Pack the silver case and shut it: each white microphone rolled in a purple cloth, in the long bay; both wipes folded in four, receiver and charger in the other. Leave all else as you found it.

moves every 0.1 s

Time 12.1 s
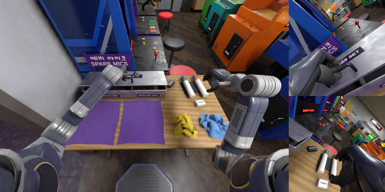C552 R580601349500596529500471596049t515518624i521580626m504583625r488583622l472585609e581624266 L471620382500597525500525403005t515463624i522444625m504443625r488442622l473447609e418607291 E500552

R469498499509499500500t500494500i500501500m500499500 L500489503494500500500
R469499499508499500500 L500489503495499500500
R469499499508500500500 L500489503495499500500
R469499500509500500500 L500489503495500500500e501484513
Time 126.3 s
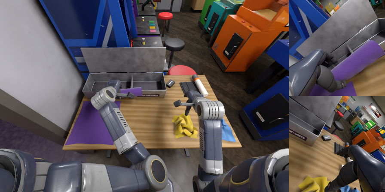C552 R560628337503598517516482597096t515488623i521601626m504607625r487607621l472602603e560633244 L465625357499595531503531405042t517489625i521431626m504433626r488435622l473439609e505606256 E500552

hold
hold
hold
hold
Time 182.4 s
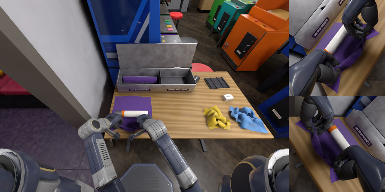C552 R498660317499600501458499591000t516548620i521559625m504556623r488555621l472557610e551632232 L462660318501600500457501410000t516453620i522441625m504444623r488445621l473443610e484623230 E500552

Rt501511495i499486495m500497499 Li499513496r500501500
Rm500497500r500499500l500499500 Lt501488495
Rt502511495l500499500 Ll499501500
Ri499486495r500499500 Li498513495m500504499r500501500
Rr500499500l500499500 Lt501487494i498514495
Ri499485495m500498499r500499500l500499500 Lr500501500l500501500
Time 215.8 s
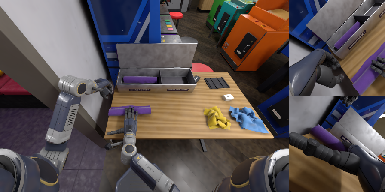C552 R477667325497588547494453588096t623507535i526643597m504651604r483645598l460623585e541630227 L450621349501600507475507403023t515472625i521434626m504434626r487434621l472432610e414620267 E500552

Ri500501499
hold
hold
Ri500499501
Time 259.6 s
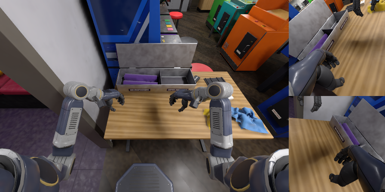C552 R546628333490599491436501577040t515519624i521574626m504575625r487575621l473577609e577627262 L465628334511599491435501424040t515480624i521425625m504426625r488425621l472423609e421625263 E500552

B498474500
B497466499
R504500499500500501500 B496458499
B496452499
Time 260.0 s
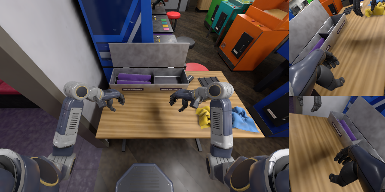C552 R546628333490599491436500577040t515519624i521574626m504575625r487575621l473577609e577627262 L465628334511599491435500424040t515480624i521425625m504426625r488425621l472423609e421625263 E500552

B495446499
B495441499
B494437499
R501500499 B494434499
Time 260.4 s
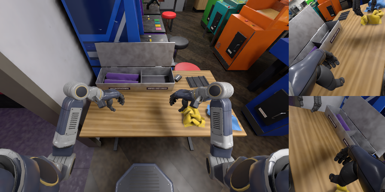C552 R545628333489599491436500577040t515519624i521574626m504575625r487575621l473577609e576627262 L465628334511599491435500424040t515480624i521425625m504426625r488425621l472423609e420625263 E500552

B494432499
B494431499
B494432499
B494434499
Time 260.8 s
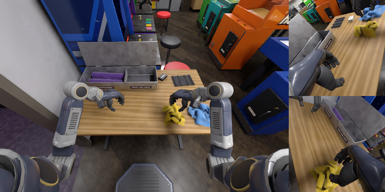C552 R545628333489599491436500577040t515519624i521574626m504575625r487575621l473577609e580627262 L465628334511599491435500424040t515480624i521425625m504426625r488425621l472423609e424625262 E500552

B494437499
B495441500
B495446500
B496452499
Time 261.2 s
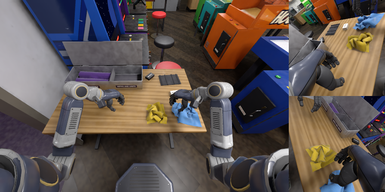C552 R545628333489599491436500577040t515519624i521574626m504575625r487575621l473577609e575627262 L464628334511599491435500424040t515480624i521425625m504426625r488425621l472423609e419625263 E500552

B496459499
B497466499
B498474500
B499483500
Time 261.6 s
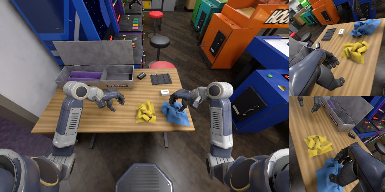C552 R545628333489599491436500577040t515519624i521574626m504575625r487575621l473577609e575627262 L464628334511599491435500424040t515480624i521425625m504426625r488425621l472423609e419625263 E500552

B499492500
hold
hold
hold
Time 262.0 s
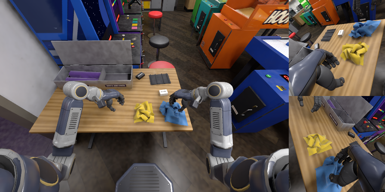C552 R545628333489599491436500577040t515519624i521574626m504575625r487575621l473577609e576627262 L465628334511599491435500424040t515480624i521425625m504426625r488425621l472423609e420625263 E500552

hold
hold
R496501496501498499500 L504502494500497501500
R490503494501495498500 L507505489500495502500
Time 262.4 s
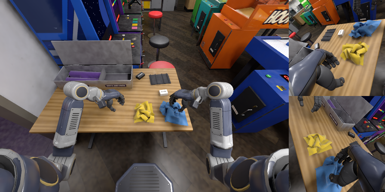C552 R545628333489599491436500577040t515519624i521574626m504575625r487575621l473577609e575627262 L465628334511599491436500423040t515480624i521425625m504426625r488425621l472423609e421625262 E500552

R485506491501492498500 L511509485500492503500
R482509489502490497500 L514512482501489504500
R480511489503490497500 L516513481501488504500
R481512490502490497500 L516513482500488504500
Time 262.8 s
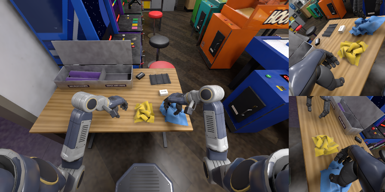C552 R537632329495600493426501567040t515519624i521574626m504575625r487575621l473577609e572629259 L471634326507600493449498414040t515480624i521425625m504426625r488425621l472423609e431630252 E500552

R482513491502489496500 L516514485500488504500
R482513492502489496500 L516515487501489504500
R483513493502490497500 L516516487501489504500
R484514494502490497500 L516516488501489504500
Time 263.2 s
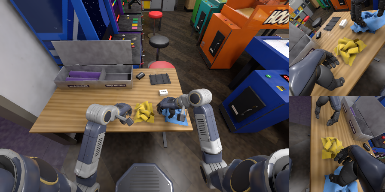C552 R530638326502600495416504554040t515519624i521574626m504575625r487575621l473577609e570630257 L478640321502600495465496406040t515480624i521425625m504426625r488425621l472423609e448633239 E500552

R484515495502492498500 L516517490500491504500
R484516496501495499500 L516518492500494503500
R484517497501497499500 L516519493e524492476
R485518497 L515520493
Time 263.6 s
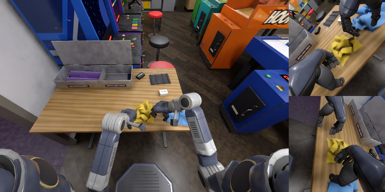C552 R523646325505600497411505546040t515519624i521574626m504575625r487575621l473577609e567631255 L485648317499600495475495403040t515480624i521425625m504426625r488425621l472423609e460630228 E500552

R488519498 L512522495
R491520498 L508523499
R495518500 L504517505
R498517501 L501509509
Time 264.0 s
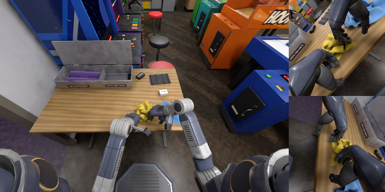C552 R519654325505600498411505546040t515519624i521574626m504575625r487575621l473577609e563632251 L489657317499600495474495404040t515480624i521425625m504426625r488425621l472423609e463628224 E500552

R499513501 L499504511
R499508501 L499501510
R500504500 L499499506
R500501499
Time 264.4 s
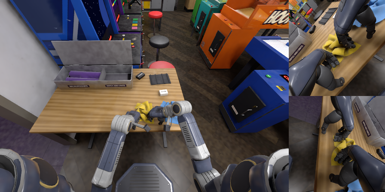C552 R519659325505600498411505546040t515519624i521574626m504575625r487575621l473577609e562632249 L489659321499600495474495403040t515480624i521425625m504426625r488425621l472423609e459630229 E500552

hold
hold
L500500499
hold
hold
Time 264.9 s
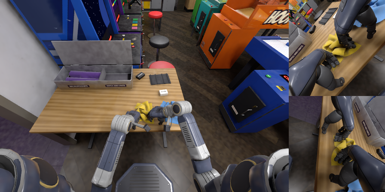C552 R519659325505600498411505546040t515519624i521574626m504575625r487575621l473577609e562632249 L489659321499600495474495403040t515480624i521425625m504426625r488425621l472423609e459630229 E500552

R499499499
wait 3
R500501500 L500501499
R500502499 L500502499
R500503499 L500503499
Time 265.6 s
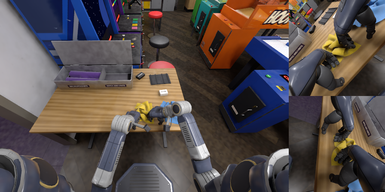C552 R518659325505600498411505546040t515519624i521574626m504575625r487575621l473577609e562632249 L489659321499600495474495403040t515480624i521425625m504426625r488425621l472423609e460630229 E500552

R499503499 L499502499
R500503499 L499502499
R500503499 L500502499
Ri500501499 L500502499
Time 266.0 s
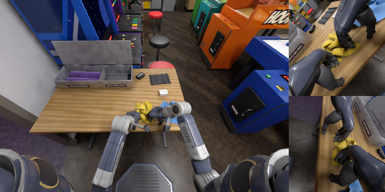C552 R518660326504600498411504546040t515519624i521574626m504574625r487575621l473577609e562632248 L489660322499600495474495403039t515480624i521426625m504426625r488425621l472423609e460630228 E500552

hold
hold
hold
L498502499m500499500
Ri500501501m500501501r501499500 L495502499
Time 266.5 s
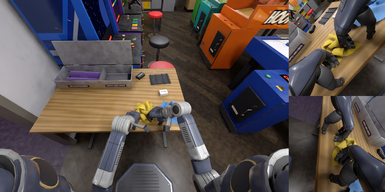C552 R518660326504600498411504546040t515519624i521574625m504574625r487575621l473577609e562632248 L489660322499600496474495403039t515480624i521426625m504426625r488425621l472423609e460630228 E500552

L492502498
R500502499 L490502498
Rm500501502 L490502498
L489502498m500499501
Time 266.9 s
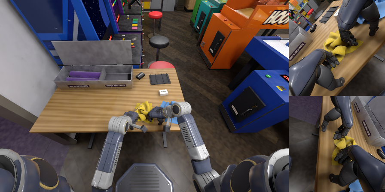C552 R518660326504600499411504546040t515519624i521574625m504574625r488574621l473577609e561632248 L485660322499600496474496403040t515480624i521426625m504426625r488425621l472423609e462629227 E500552

Rr499500500 L489502499
L489502499i500500501
L489502498
L489502498
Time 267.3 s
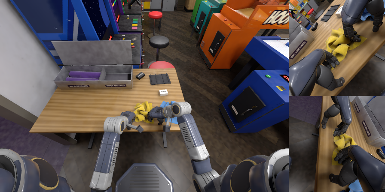C552 R518660326504600499411504546040t515519624i521574626m504574626r487574621l473577609e562632248 L481660321499600496474496403040t515480624i521426626m504425625r488425621l472423609e463629225 E500552

L490502498
L489502499
Ri501501500m499502501 L489502499
L489502499i500500499m500501500
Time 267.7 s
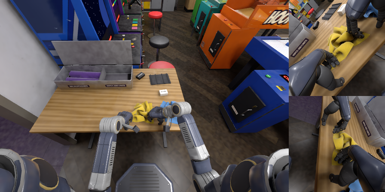C552 R518660326504600499411504546040t515519624i521574626m504574626r487574621l473577609e562632248 L477660321499600496474496403040t515480624i521426626m504425626r488425621l472423609e464629225 E500552

L489502498
L489502498
L489502498
L489502499m500499500
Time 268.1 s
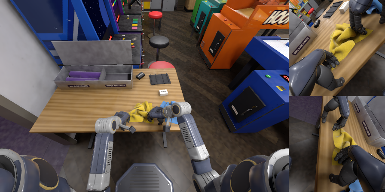C552 R518660326504600499411504546040t515519624i522575626m503574625r487574621l473577609e562632248 L472660321499600496474496403039t515480624i521426625m504426625r488425621l472423609e465628224 E500552

Ri499500500m500503501 L490502499
Rm501503500 L490502499
L490502498
L491501498i500499501m500499501
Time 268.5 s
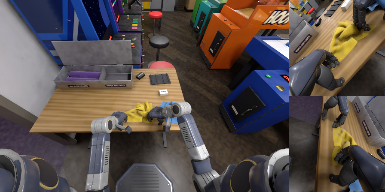C552 R518660326504600499411504546041t515519624i521575626m504574625r487574621l473577609e561632248 L468660321499600496474496404039t515480624i521426625m504426625r488425621l472423609e465628225 E500552

Ri500499500 L493501499
Ri500499499 L495502499
Rm500502501 L497502499
hold
